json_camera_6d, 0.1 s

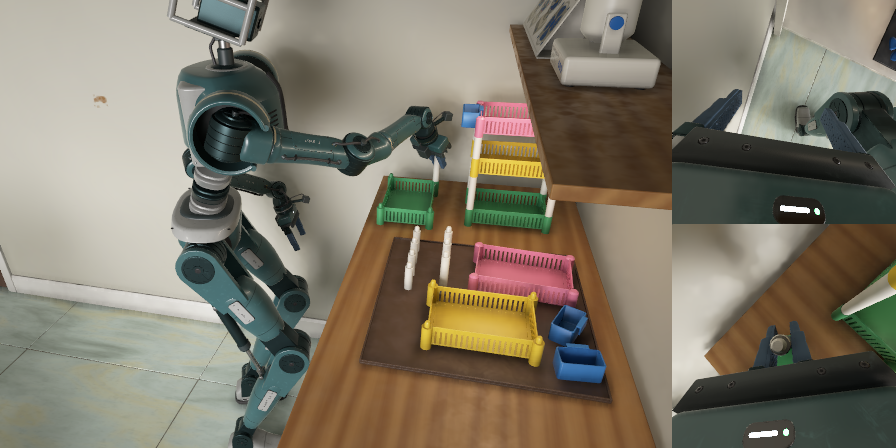R 320 -189 1622, 42 52 74, 68 35 -64, 18. L -134 56 1914, 37 85 38, -11 45 -89, 110. Base. Camera 1554, -2 -87 -50
{"right": {"position": [0.320, -0.189, 1.622], "rotation": [0.594, -0.776, 0.211, 0.684, 0.349, -0.641], "gripper": 0.018}, "left": {"position": [-0.134, 0.056, 1.914], "rotation": [0.920, -0.291, -0.261, -0.111, 0.445, -0.889], "gripper": 0.110}, "base": [0.000, 0.000, 0.000]}

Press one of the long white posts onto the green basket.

{"right": {"position": [0.320, -0.189, 1.622], "rotation": [0.594, -0.776, 0.212, 0.684, 0.349, -0.641], "gripper": 0.040}, "left": {"position": [-0.134, 0.056, 1.914], "rotation": [0.920, -0.291, -0.261, -0.111, 0.445, -0.888], "gripper": 0.110}, "base": [0.000, 0.000, 0.000]}
